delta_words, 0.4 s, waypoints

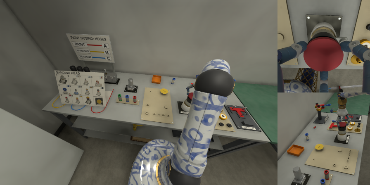R 421 535 460, 0 100 1, 80 0 -60, 68, tips 0 -42 146, 36 21 146, -36 22 146. Base. Head 9 47. Camera 1562, 0 73 68, 100 0 0

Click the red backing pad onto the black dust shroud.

R right 0 open 5t500497500i503501500m498501500 B500500500 E499499
